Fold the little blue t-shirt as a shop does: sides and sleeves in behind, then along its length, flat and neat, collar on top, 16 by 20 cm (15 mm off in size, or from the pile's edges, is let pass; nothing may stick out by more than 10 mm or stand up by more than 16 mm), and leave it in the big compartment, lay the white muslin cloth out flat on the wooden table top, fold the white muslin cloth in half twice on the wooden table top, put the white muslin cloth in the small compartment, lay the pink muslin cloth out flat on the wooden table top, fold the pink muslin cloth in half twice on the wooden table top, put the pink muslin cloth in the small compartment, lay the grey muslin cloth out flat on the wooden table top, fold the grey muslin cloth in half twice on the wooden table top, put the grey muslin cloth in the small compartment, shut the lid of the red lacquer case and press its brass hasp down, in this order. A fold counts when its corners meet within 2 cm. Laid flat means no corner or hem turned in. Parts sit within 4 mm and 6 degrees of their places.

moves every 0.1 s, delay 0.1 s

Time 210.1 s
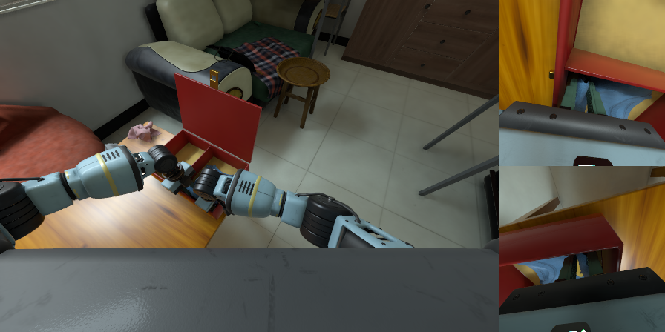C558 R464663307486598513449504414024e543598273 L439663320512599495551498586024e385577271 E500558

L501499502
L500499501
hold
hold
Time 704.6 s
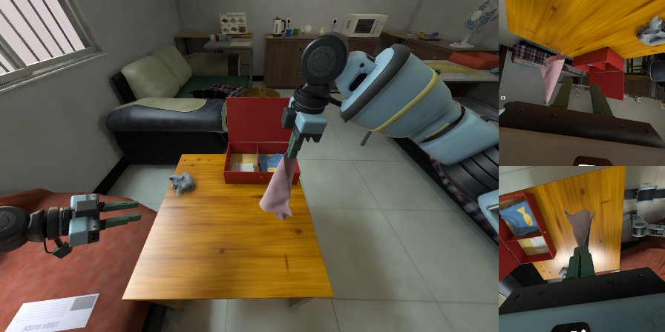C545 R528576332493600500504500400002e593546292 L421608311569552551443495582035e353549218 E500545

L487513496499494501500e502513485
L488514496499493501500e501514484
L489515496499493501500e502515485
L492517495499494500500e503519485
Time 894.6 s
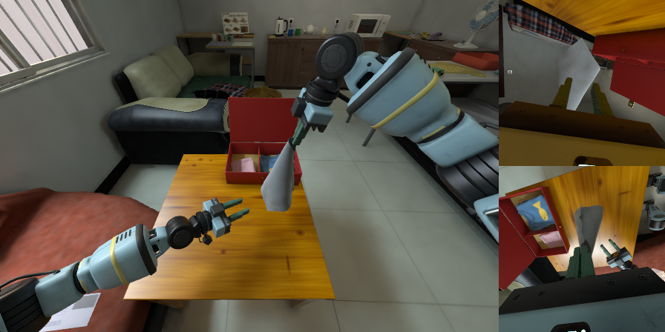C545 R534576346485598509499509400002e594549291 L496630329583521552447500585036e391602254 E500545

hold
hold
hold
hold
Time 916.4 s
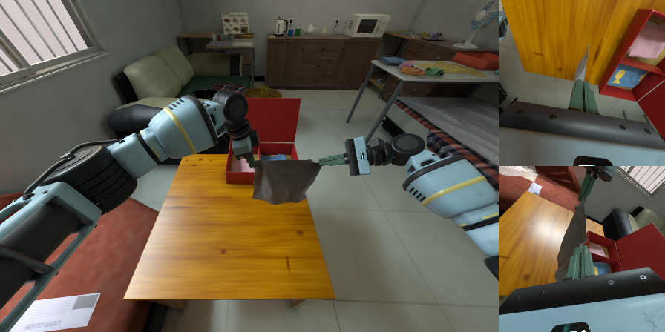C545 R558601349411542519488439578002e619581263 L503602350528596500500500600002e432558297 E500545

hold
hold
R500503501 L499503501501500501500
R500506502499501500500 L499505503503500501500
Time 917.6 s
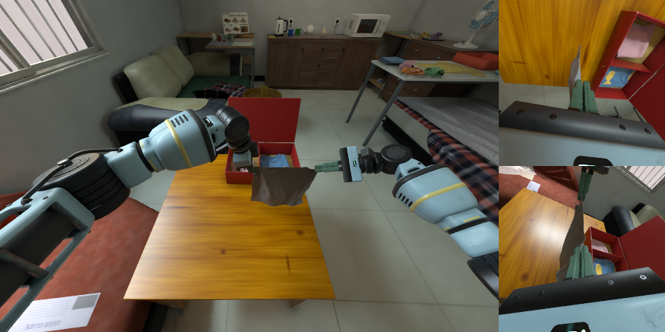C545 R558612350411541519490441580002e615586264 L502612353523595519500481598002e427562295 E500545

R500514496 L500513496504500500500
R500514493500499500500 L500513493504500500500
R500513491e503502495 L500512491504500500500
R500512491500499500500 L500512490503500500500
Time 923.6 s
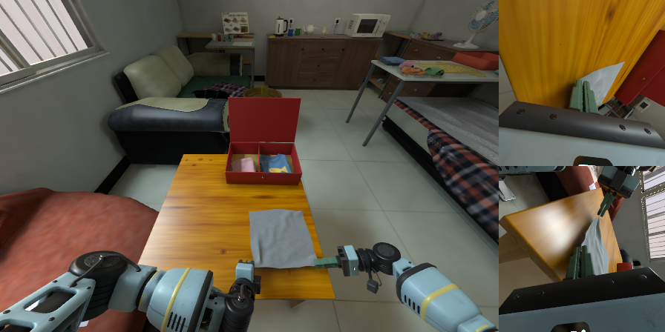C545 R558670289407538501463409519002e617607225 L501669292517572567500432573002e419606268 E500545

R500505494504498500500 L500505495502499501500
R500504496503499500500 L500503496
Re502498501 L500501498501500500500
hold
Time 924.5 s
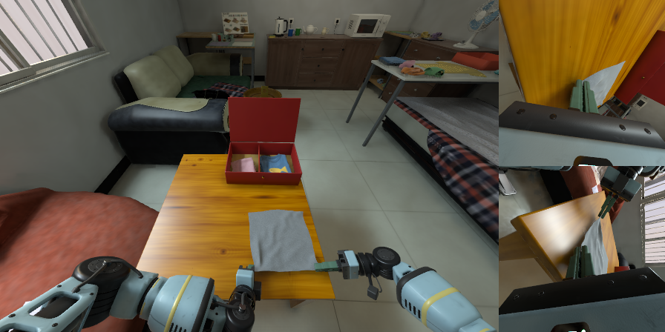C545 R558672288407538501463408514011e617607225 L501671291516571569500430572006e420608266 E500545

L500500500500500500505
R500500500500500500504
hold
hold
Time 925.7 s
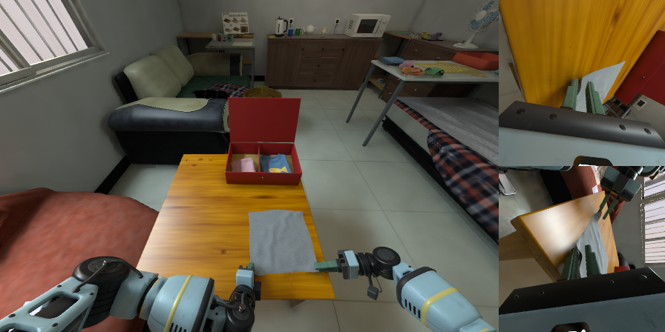C545 R558672288407537501463408514014e617607225 L501671291516571569500430572016e420608266 E500545

R508497500 L499496496
R509496500 L499494494
R511495500 L498493493
R512495500 L498493493
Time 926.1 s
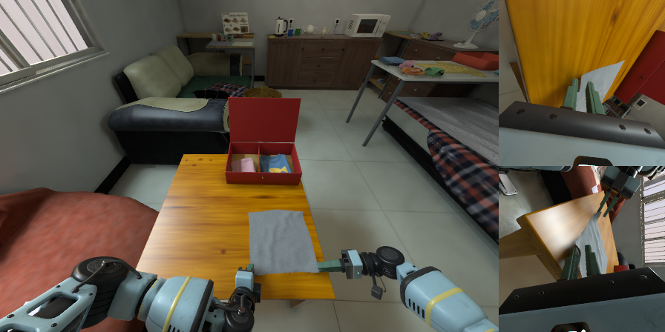C545 R561670288407538501463408514014e619605224 L501669289516571569500430572016e419608266 E500545

R511496500 L498493494
R510496499 L498494494
R508497500 L499496495e500498502
R505498500 L500497497
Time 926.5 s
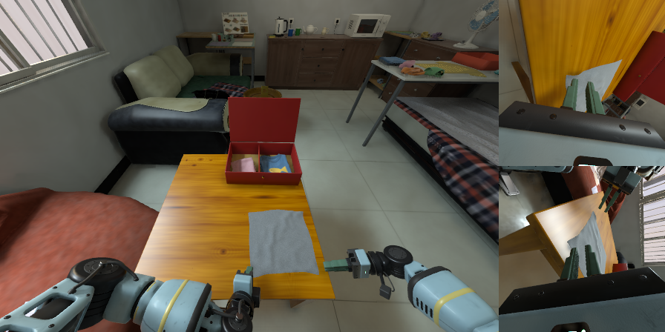C545 R566668287407538501463408514014e620604224 L500666286516571569500430572016e418608266 E500545

L500498499
R501500500
hold
hold
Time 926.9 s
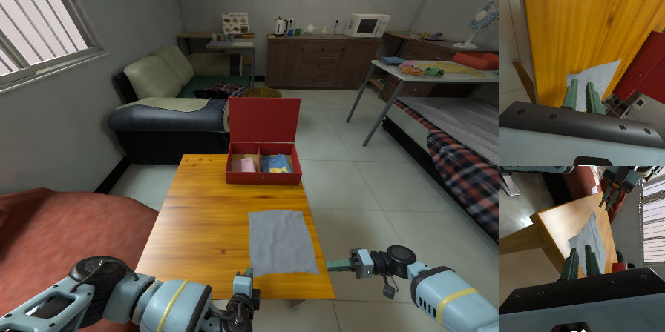C545 R567668287407538501463408514014e621604224 L500665285516571569500430572016e418608266 E500545

R501498500502498499500 L499499501499500500500
R502497500505496497504 L498497501498500500504
R504496501509494494500 L496495502496500500500
R505495501511493493503 L495495503495500501500
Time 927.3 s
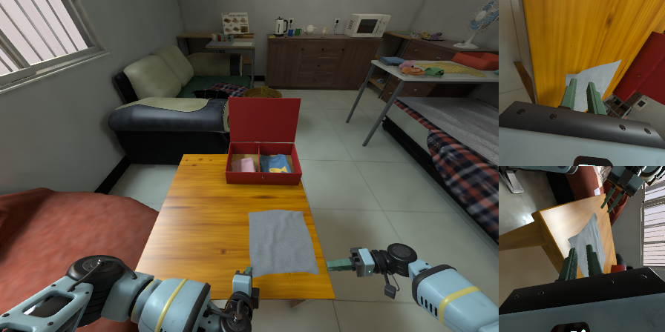C545 R568667288409542499458409505018e622602224 L499664286516573566500433574020e417606267 E500545

R506494502512492492500 L494494504494499501500
R505494502513491492503 L494494505494499501505
R505493503513490491500 L494494506494500501500
R505494504513490491503 L494494506493500500503
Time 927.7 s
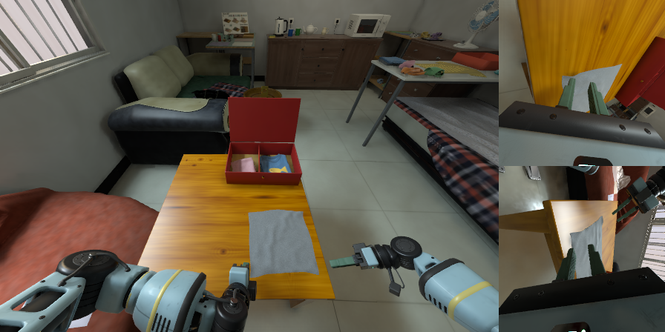C545 R570664289415553496448416482024e626598224 L496662288515579560500440580025e414603269 E500545

R505494504513491492500 L494495506493500500500
R504494504513491492503 L495495506494500501503
R504495505514491491500 L495495506494499501500
R502495506514491492504 L495495507493499501503
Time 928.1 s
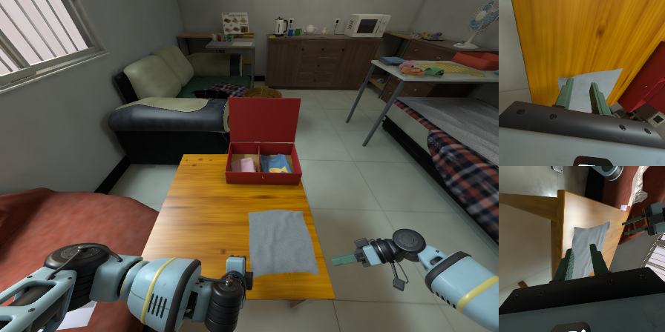C545 R572662291424564496443430458030e629595225 L494659290514585551500448585031e411600271 E500545

R502495506513491492500 L496496508493500501500
R502496505513491491500 L496497508494500500500
R501497505511490491500 L496497508494500500500
R500497506509489491504 L496497508493500501504
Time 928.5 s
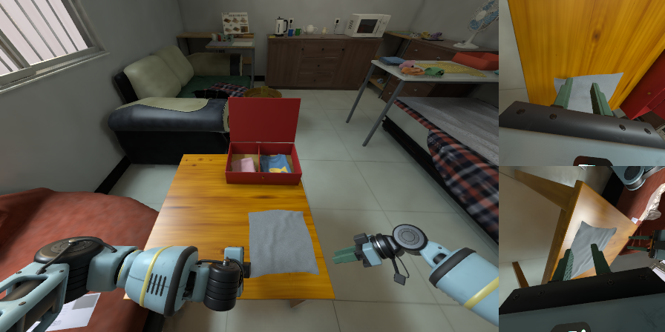C545 R573660294433574499443447437034e630592225 L492658294513589543500457590034e409596274 E500545

R500496507508487490500 L496498508493500501500
R499496507506486489500 L496498510493499501500
R499497509505487489500 L496498510493500501500
R499497510505487489504 L497498510492500500504e499489508
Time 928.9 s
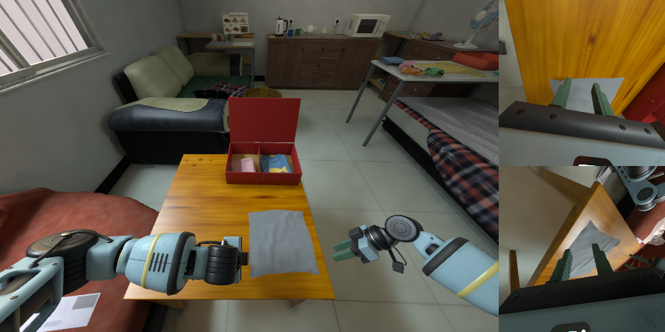C545 R573658297446584495450463422038e630591231 L490657298511594533501467594038e408593276 E500545

R500497510506486489500 L497499511492500501500
R499497510506486489500 L497498512493500501500
R499497511505487489500 L497498512493500500500
R499497512505487489504 L497498512493500500504
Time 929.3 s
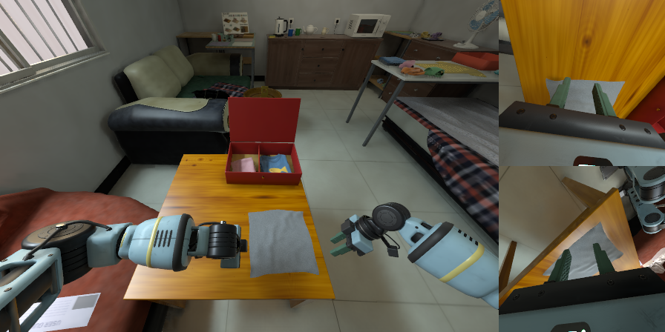C545 R573657302462592492463477410042e627591238 L489656303511597522501478598042e408589279 E500545

R498498513506486489500 L497498513493500501500
R498498514506486489500 L498498514493500501500
R498498514505487489500 L498500514493500501500
R498498514505487489503 L498499514493500500503
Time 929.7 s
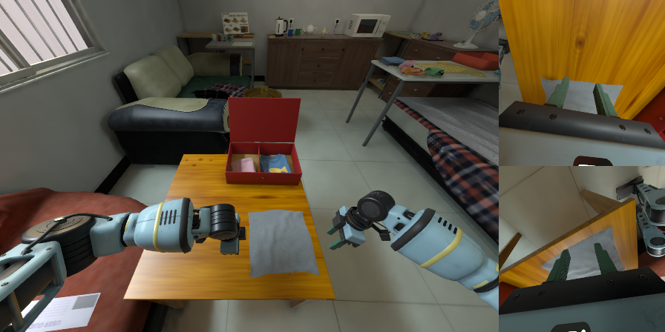C545 R572656308479598494480490403046e623592246 L488655309510599511501489599046e410587281 E500545

R497499515506487489500 L498499514493500500500
R497499514505488490500 L498500513494500501500
R497499511504491492500 L499500510495500501500
R499499507503494495500 L499500507497500500500
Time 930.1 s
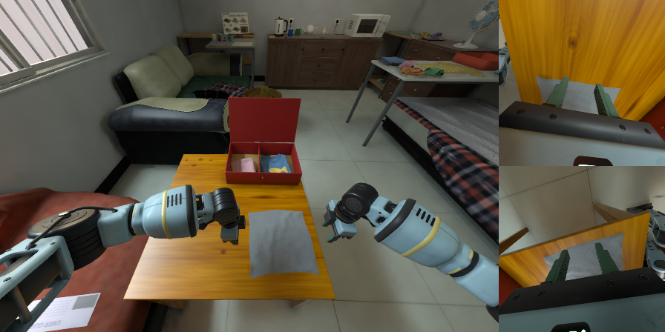C545 R571655314494600499497499400049e619593252 L487655314509600502501498600049e413585283 E500545

R499500503 L499500504498500500500
R500500501500499499500
hold
hold
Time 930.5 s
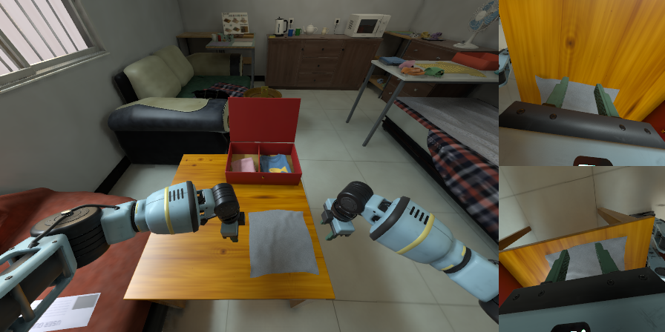C545 R571655315497600500500500400049e618593253 L487655315509600500501500600049e414585284 E500545

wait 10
R498502500 L502501500
R496503501 L505502500
R495505501 L508504500
R493506501 L509506500
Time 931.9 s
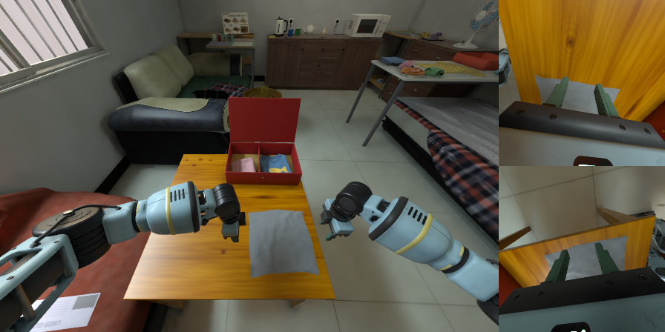C545 R570656315497600500500500400049e617593254 L489656315509600500501500600049e415586284 E500545

R492508500 L510507500
R493509500 L511507500
R493509501 L510508500
R493509501 L510508500
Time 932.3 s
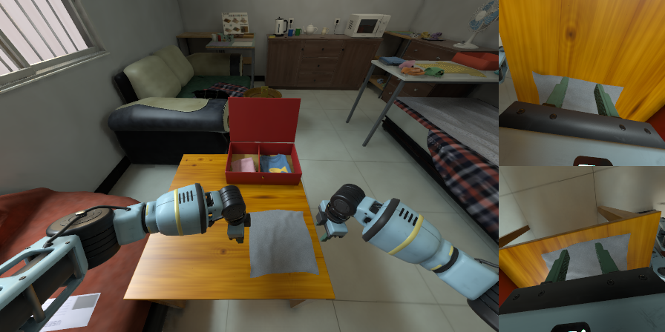C545 R567660315497600500500500400049e614596255 L493659315509600500501500600049e420588284 E500545

R493509501 L509509500
R494510500 L509509500
R494510500 L508509500
R495510500 L507509500
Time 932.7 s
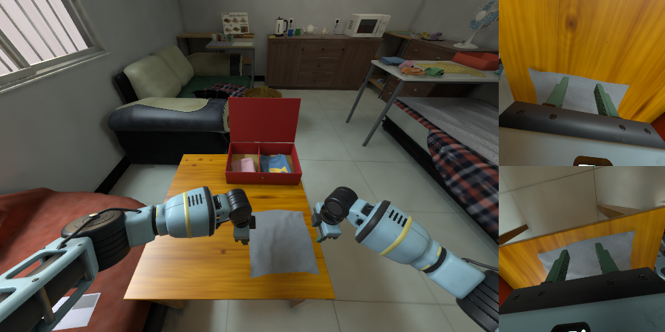C545 R564664316497600500500500400049e612598255 L497663315509600500501500600049e425590284 E500545

R495510500 L507509500
R495510500 L507509500
R495510501 L506510500
R496511501 L506511500
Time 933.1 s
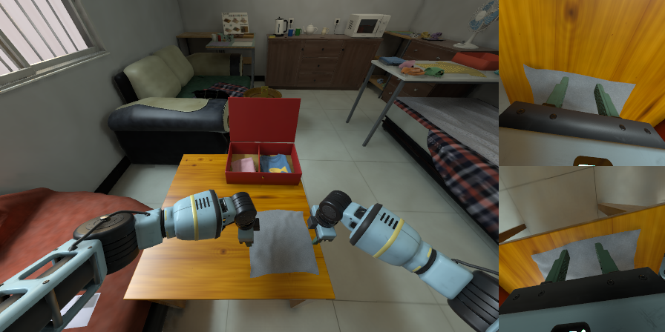C545 R562668316497600500500500400049e609600256 L500667315509600500501500600049e429591283 E500545

R496511500 L506511500
R496512500 L504511500e507502500
R498512500e497501501 L502511500
R499510500 L501511500
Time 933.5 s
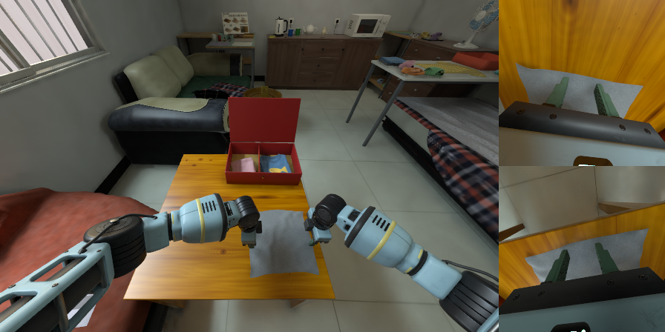C545 R560673316497600500500500400049e607601256 L502672315509600500501500600049e432593282 E500545

R500507501 L501509500
R500506500 L500506500
R500503500
hold
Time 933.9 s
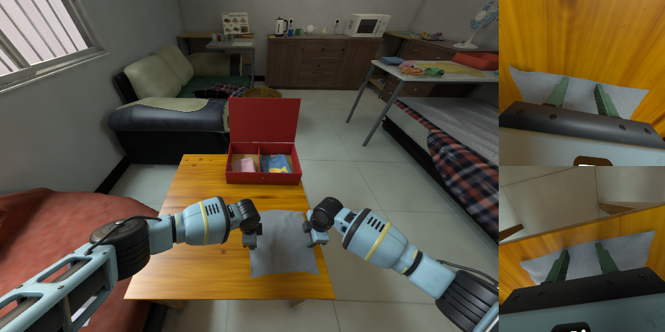C545 R560676316497600500500500400049e606602257 L502675315509600500501500600049e433594282 E500545

hold
R500502500500500500492 L500501500500499500492
hold
hold
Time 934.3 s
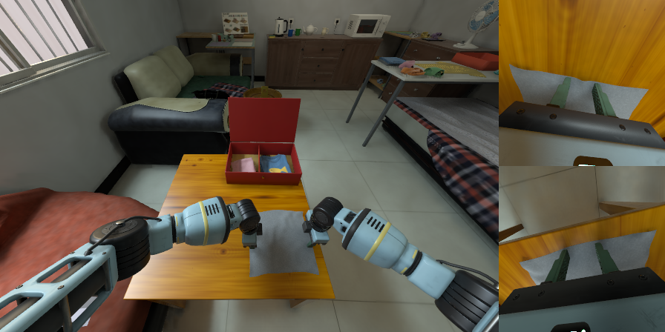C545 R560676316497600500500500400041e606602257 L502675315509600500500500600041e433594282 E500545

hold
R500502499500500500493 L500501500500500500493
hold
hold
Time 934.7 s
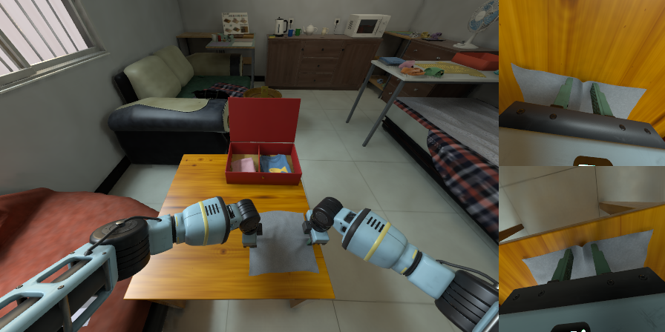C545 R560676316497600500500500400034e606602256 L502675315509600500500500600034e433594282 E500545

hold
R501502500500500500493 L500501500500500500493
hold
hold
hold
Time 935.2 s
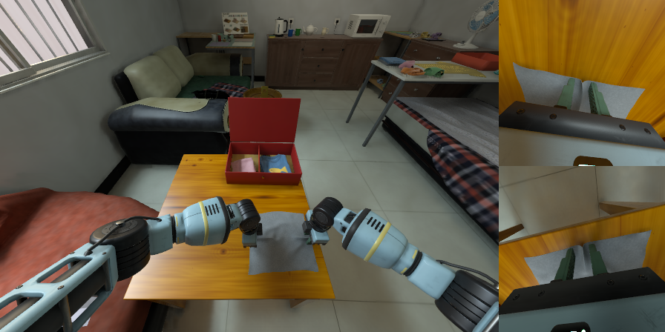C545 R560676316497600500500500400027e606602257 L502675315509600500500500600027e433594282 E500545

R500502500500500500493 L499501500500500500493
hold
L500501501
hold
R500502499500500500492 L500501500500500500492
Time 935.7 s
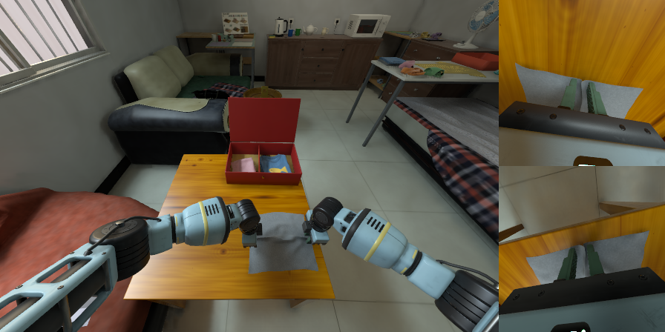C545 R560676316497600500500500400021e606602257 L502675315509600500500500600020e433594282 E500545

hold
hold
hold
R501502500500500500495 L500501500500500500496
hold
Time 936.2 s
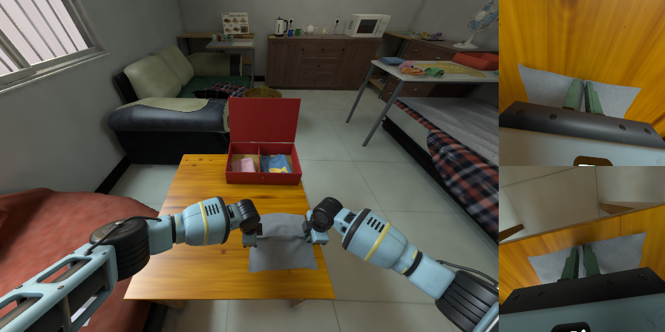C545 R560676316497600500500500400007e606602256 L502675315509600500500500600008e433594282 E500545

hold
hold
R500502500500500500495 L500501501500500500495
hold
hold
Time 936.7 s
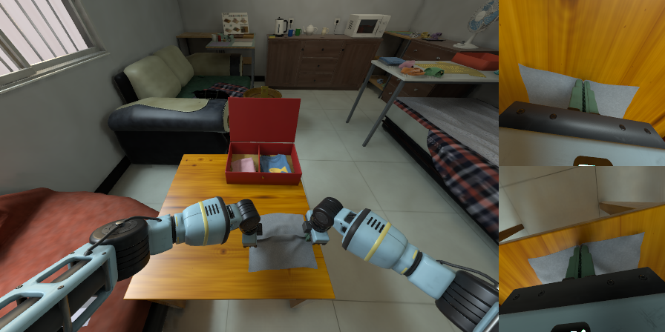C545 R560676316497600500500500400002e606602256 L502675315509600500500500600002e433594282 E500545

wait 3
R500499500 L500498500
R500495500 L500495500
R500490500 L500490501
R500486499 L499486500
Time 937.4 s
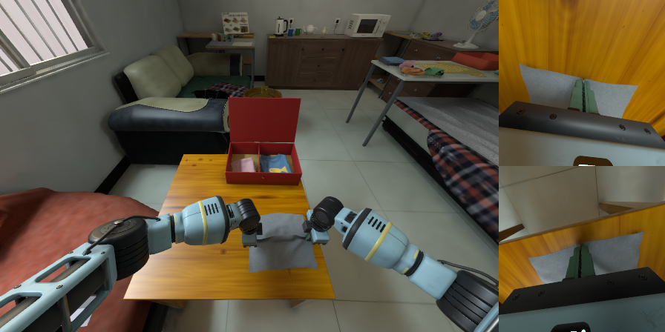C545 R560674316497600500500500400002e607601256 L502673315509600500500500600002e432593282 E500545

R500484499 L499484500
R500483500 L500484500
R500484500 L500484500
R500484499 L499484500
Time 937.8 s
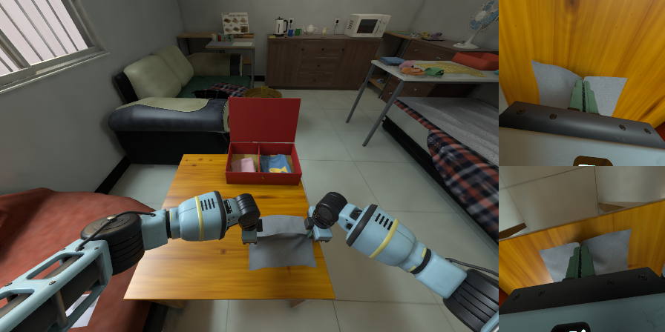C545 R560667316497600500500500400002e609599257 L502666315509600500500500600002e430591284 E500545

R500484499 L499484500
R500484499 L499484500
R499484499499500500500 L500484500
R499484498 L500484499
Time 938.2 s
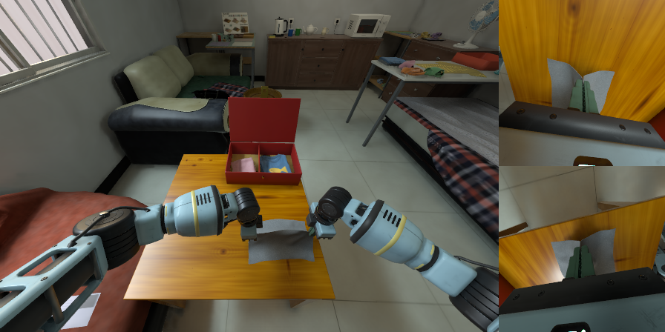C545 R560660315497600500500500400002e611597257 L502658315509600500500500600002e428588285 E500545

R499483497498500500500 L499483498498500500500
R499482496 L498482497e495490506
R499482495498500500500 L498481496498500500500
R499482493498500500500 L499482494497500500500
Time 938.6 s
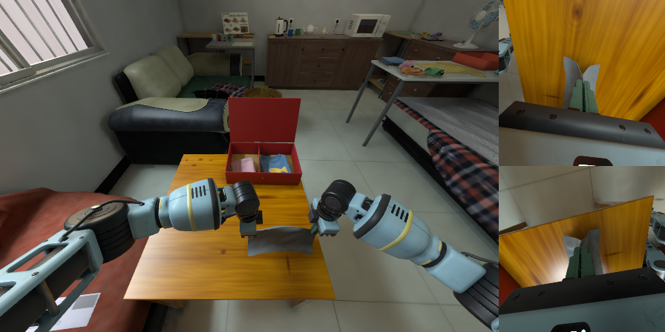C545 R559652314497600498499498400002e613595258 L501650314509600498500502600002e425584287 E500545

R499483492497500500500 L499483493497500500500
R499486491 L499486492
R499490491498500500500 L499490492498500500500
R500493490497500500500 L499493492497500500500
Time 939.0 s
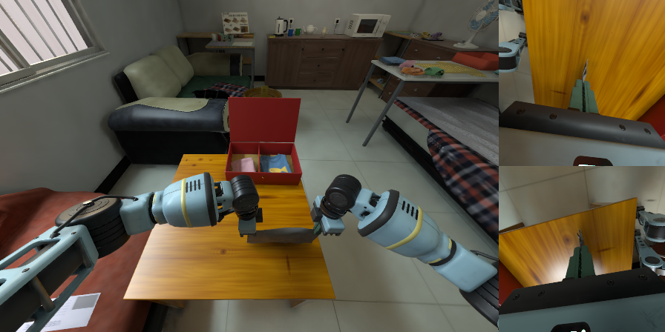C545 R559645310497600495499495400002e614593258 L501644311509599494500506600002e423582288 E500545

R500496489497500500500 L500496491497500500500
R500498489497500500500 L500498489497500500500
R500499487497500500500 L500499487497500500500
R500499486497500500500 L500498486498500499500
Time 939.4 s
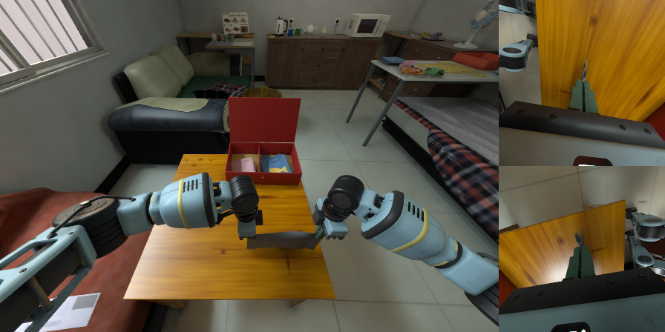C545 R559644305497599490499490400002e615593257 L501643306509599490500510599002e423583287 E500545

R500499484497499500500 L500499485498500499500
R500499483497500500500 L500499484497500499500
R500499483497500500500 L500499482497500499500
R500499482497500500500 L500499481497500500500
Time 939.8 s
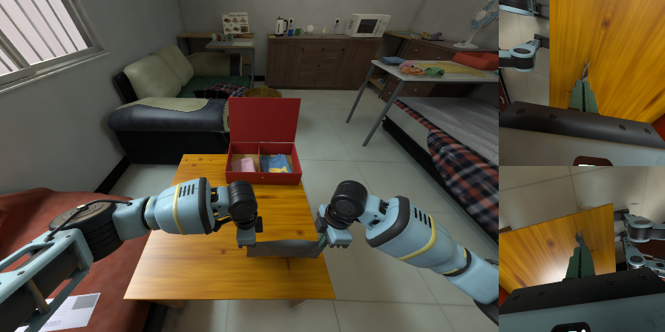C545 R559644298497599486499486401002e617593254 L501642299511599487500513599002e420584286 E500545

R500499481497500500500 L500500481497500500500
R500500481497500500500 L500500481497500499500
R500500482497500500500 L499499481497500499500
R500500482497500500500 L499499482497500500500e496501498
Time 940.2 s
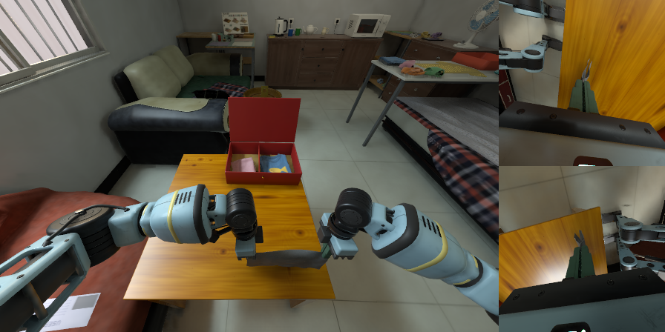C545 R559643289497598482499482402002e620593250 L501642290512598483500517598002e419586284 E500545

R500500482497500500500 L500500482497500500500e497501499
R500500483497500500500 L501500482497500499500
R500500484 L500500483497500499500
R500500484498500500500 L500500484
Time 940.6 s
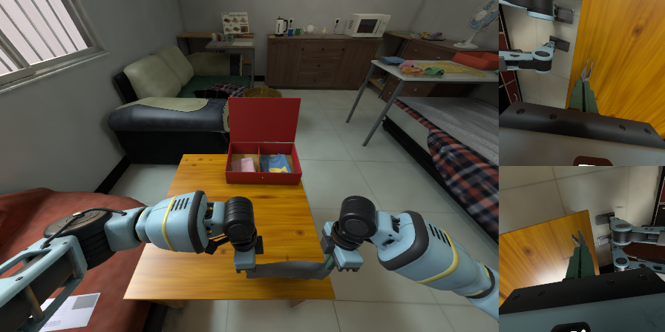C545 R559643282497598479499479402002e622593247 L501642283513597479500522598002e417587283 E500545

R500501483497500500500 L500501484498500500500
R500501484 L500501484498500500500
R500501484498500500500 L499501484497500499500
R500501484498500500500 L499501484
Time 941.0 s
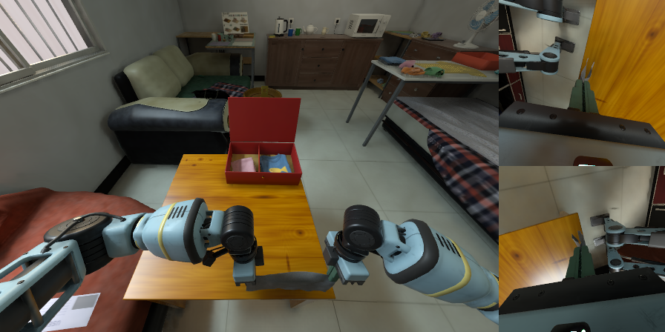C545 R558643275497597476499476403002e624593244 L501642276513596476500525597002e416590282 E500545

R500502484497500500500 L500501484498500500500
R500502485 L500501485498500500500
R500501489 L500501489
R500501492499500500500 L500501492499500499500
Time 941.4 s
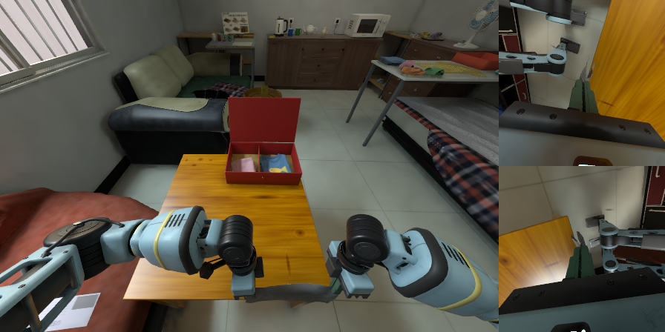C545 R558644268497596473499473404002e625593241 L500642269514595474500527596002e416591280 E500545

hold
R500500499
hold
hold
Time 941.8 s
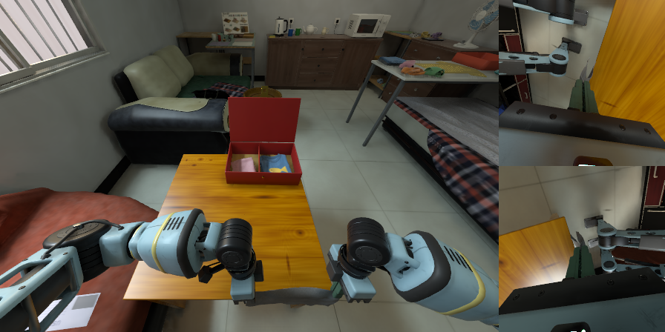C545 R558644267497596473499473404002e625593241 L500643268514595473500527596002e416592280 E500545

hold
hold
hold
hold
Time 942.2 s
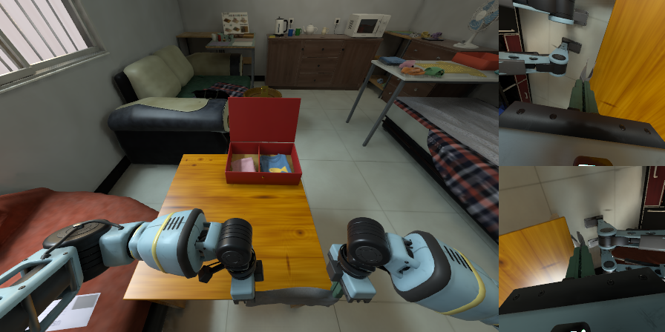C545 R558644267497596473499473404002e625593241 L500643268514595473500527596002e416592280 E500545

hold
hold
hold
R500500497499500500500 L500500497499500500500
R500500494 L500501494
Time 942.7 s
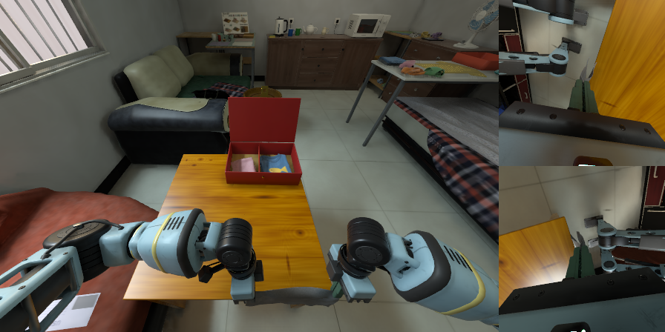C545 R558644267496596472499472404002e625593241 L501643268514595473500528596002e416592280 E500545

R500502491498500500500 L500502491498500500500
R500503489497500500500 L500503489497500500500
R500504490497500500500 L500504490497500500500
R500505493497500500500 L500505493497500500500
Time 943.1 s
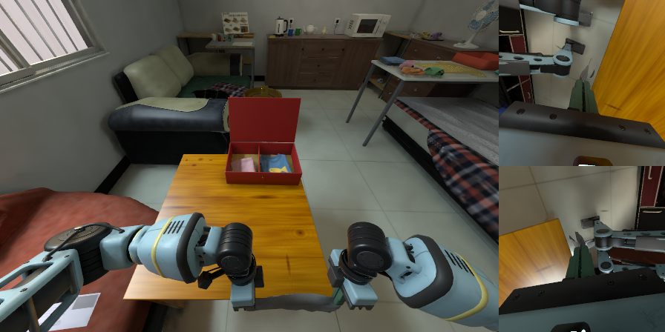C545 R558645263496595469499469405002e626593239 L501644264514594469500531595002e416594278 E500545

R500508497497500500500 L500508496497500500500
R500510499497500500500 L500510499497500500500
R500510500497500500500 L500510500497500500500
R500510501498500500500 L500510501498500500500
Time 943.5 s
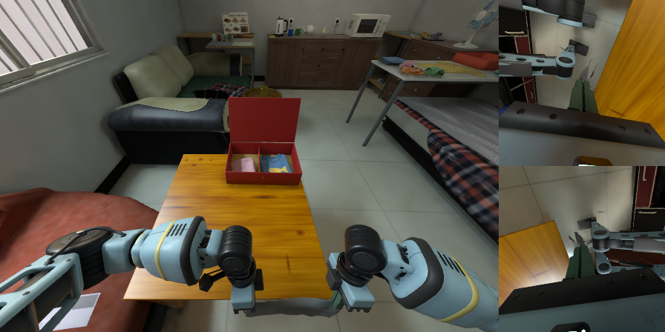C545 R558649262497593465499465406002e625594239 L500648263514593465500535594002e416596277 E500545

R500509505498500500500 L500509504498500500500
R500507508497500500500 L500507508497500500500
R500505511497500501500 L500505511497500500500
R500505512498500501500 L500505512498500500500
